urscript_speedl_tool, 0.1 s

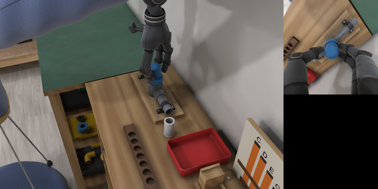R 26 577 775, 0 100 0, 50 0 87, 46, tips 0 -35 176, 15 33 178, -15 34 178. Camera 1466, -2 66 75, 100 3 0

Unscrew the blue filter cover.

speedl(in_tool([0.000, 0.000, 0.000, 0.00, 0.00, -0.28]), a=5)
rq_move(209)
set_thumb([0.000, 0.040, 0.000])
set_index([0.000, -0.040, 0.000])
set_middle([0.000, -0.040, 0.000])
